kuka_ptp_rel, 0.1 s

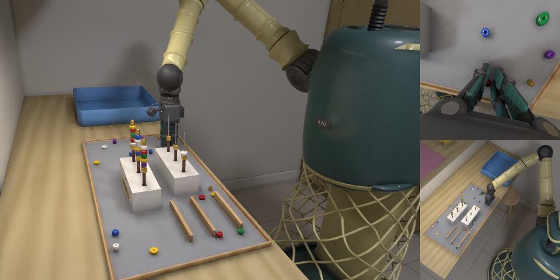R joints 147 44 12 126 -70 -46 54, 574 -338 29, 0 0 -100, -11 -99 0, 13. Torso joints 538. Camera 1023 678 499, -48 -79 -38, -87 50 6

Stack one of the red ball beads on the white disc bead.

PTP_REL {A1 0.96, A2 -0.10, A3 0.74, A4 -0.05, A5 1.30, A6 -1.17, A7 -0.40}
GRIP(0.2)
SET_torso({t1 0.8})
